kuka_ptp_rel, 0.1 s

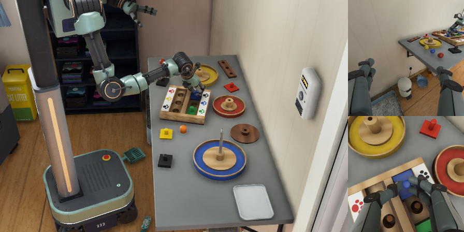R joints 0 21 101 33 -75 60, 514 -286 56, 41 23 -88, 54 -84 3, 10, tips 0 -14 145, 12 13 146, -12 12 146. L joints -8 44 85 119 -52 -4, 516 335 138, 61 -72 -34, -78 -62 -8, 126, tips 0 75 145, 12 -74 147, -12 -74 147. Torso joints 824. Base. Camera -224 -1722 1213, 31 71 -63, 92 -40 0

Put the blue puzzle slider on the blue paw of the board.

R: PTP_REL {A1 -0.18, A2 0.32, A3 0.10, A4 0.29, A5 0.13, A6 0.07}
R: GRIP(0.0)
